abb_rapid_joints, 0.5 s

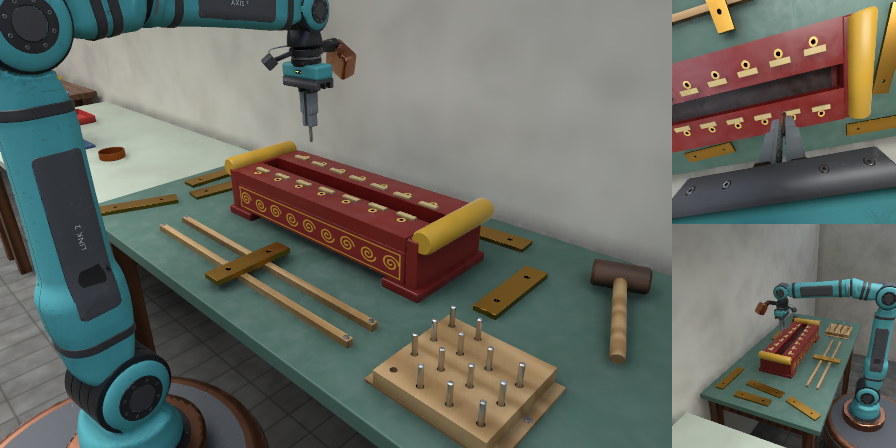R joints -11 -6 103 0 82 7, 587 99 986, 0 -1 -100, -6 100 -1, 7. Camera -94 -809 1280, 57 70 -43, 76 -65 -3
MoveAbsJ [-10.8,-6.0,103.2,-0.3,82.5,7.2], vmax, fine, tool0;
g_MoveTo 6.6;

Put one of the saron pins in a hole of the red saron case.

MoveAbsJ [-13.0,-4.2,101.8,0.0,82.0,9.4], vmax, fine, tool0;
g_MoveTo 0.0;
